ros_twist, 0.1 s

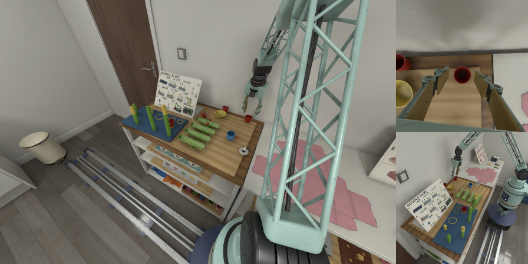R 704 -471 97, 8 -15 -99, -87 -49 0, 73. Base. Head -20 43. Camera 58 182 666, 69 -25 -68, -34 -94 0

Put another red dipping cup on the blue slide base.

twist: {linear: {x: 0.000, y: 0.000, z: 0.000}, angular: {x: 0.00, y: 0.00, z: 0.00}}
gripper: {position: 0.073}
cmd_vel: {linear: {x: 0.000, y: 0.000}, angular: {z: 0.00}}
head: {pan: 0.00, tilt: 0.00}
